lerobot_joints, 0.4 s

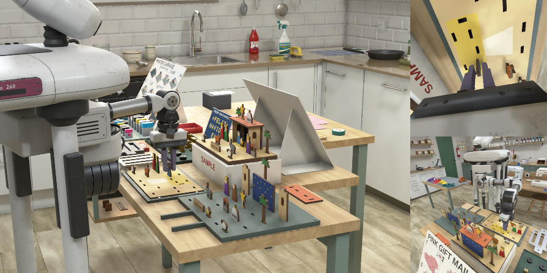R joints -83 96 86 88 84 94 100, 676 355 893, 0 0 -100, -97 25 0, 17. Torso joints 569. Base. Camera -355 -1253 1483, 57 78 -25, 81 -59 -1
{"j1.pos": -83.5, "j2.pos": 95.7, "j3.pos": 86.2, "j4.pos": 88.0, "j5.pos": 84.2, "j6.pos": 94.0, "j7.pos": 99.6, "grip.pos": 15, "t1.pos": 569.2, "forward.pos": 0.0, "left.pos": 0.0, "turn_left.pos": 0.0}

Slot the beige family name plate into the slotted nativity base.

{"j1.pos": -83.5, "j2.pos": 96.1, "j3.pos": 85.8, "j4.pos": 87.9, "j5.pos": 83.8, "j6.pos": 94.4, "j7.pos": 99.6, "grip.pos": 18, "t1.pos": 569.5, "forward.pos": 0.1, "left.pos": -0.1, "turn_left.pos": 0.0}
